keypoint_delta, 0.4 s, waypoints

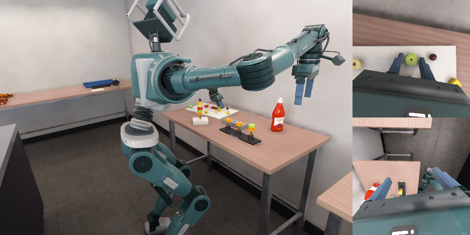R 445 211 723, 0 100 0, -69 0 -72, 110. L 322 488 1556, 45 87 22, 45 0 -89, 42. Base. Camera 518, -2 34 94, 100 6 0

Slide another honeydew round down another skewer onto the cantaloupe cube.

L500500501498500502502501494 B500500500
